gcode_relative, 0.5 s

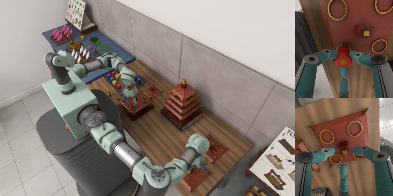R 354 -561 86, -1 0 -100, -70 72 1, 46, tips 0 -31 146, 27 15 146, -26 15 146. L 361 -1 131, 0 1 -100, 93 38 0, 30, tips 0 22 146, 20 -11 146, -20 -11 145. Base. Camera -65 -787 1118, 39 56 -73, 78 -63 -6

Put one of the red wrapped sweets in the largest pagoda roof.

T1 G91 G1 X0.0 Y0.3 Z0.3 A0.0 B0.0 C0.0 S46.0
T2 G91 G1 X-0.8 Y-1.3 Z-4.0 A0.0 B0.0 C0.0 S15.0
